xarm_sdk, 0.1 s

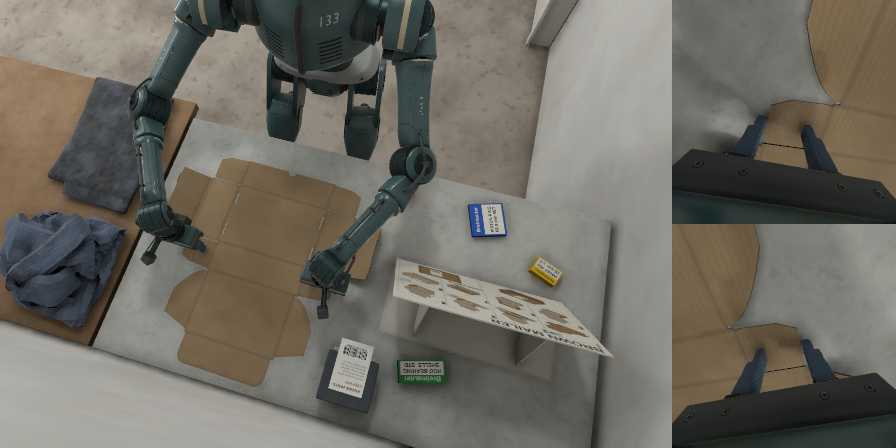R 555 -227 814, 0 7 -100, -11 -99 -7, 50. L 591 137 815, -1 -7 -100, -10 -99 7, 51. Base. Camera 807 235 1951, -32 -9 -94, -21 98 -2
right.set_servo_cartesian([555.4, -226.6, 814.4, -176.2, 0.7, -6.0])
right.set_gripper_position(387)
left.set_servo_cartesian([590.9, 137.1, 814.6, 175.7, -0.1, -5.5])
left.set_gripper_position(393)
base.move(0.0, 0.0, 0.0)

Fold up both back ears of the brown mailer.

right.set_servo_cartesian([555.7, -220.4, 816.9, -175.5, 0.8, -5.5])
right.set_gripper_position(383)
left.set_servo_cartesian([590.7, 130.7, 816.1, 175.1, 0.0, -5.5])
left.set_gripper_position(389)
base.move(0.1, 0.0, 0.0)
